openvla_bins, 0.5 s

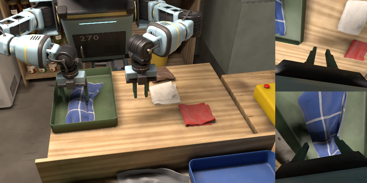R -265 25 1240, 3 79 62, 100 -5 1, 86. L 12 9 1116, 1 78 63, 99 -9 10, 30. Base. Camera 832, -1 -78 -62

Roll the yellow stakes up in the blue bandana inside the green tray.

129 144 139 128 128 128 200 128 128 128 128 128 128 71 128 128 128
